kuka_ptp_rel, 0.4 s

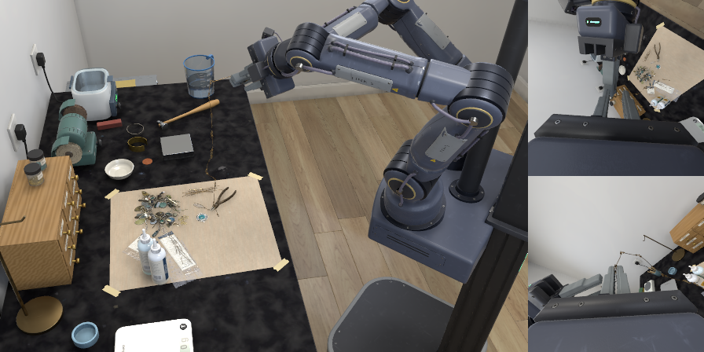R joints -21 58 52 80 5 -10 4, 451 353 1299, 31 95 0, 48 -15 -87, 3. L joints -3 -19 -15 98 2 53 -130, 415 360 1314, 74 -17 -65, -61 22 -76, 22. Torso joints 577. Camera -216 1198 1936, 44 -62 -65, -81 -58 1

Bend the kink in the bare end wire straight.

R: GRIP(0.0)
L: PTP_REL {A1 -0.02, A2 0.14, A3 0.04, A4 0.05, A5 0.00, A6 -0.19, A7 0.06}
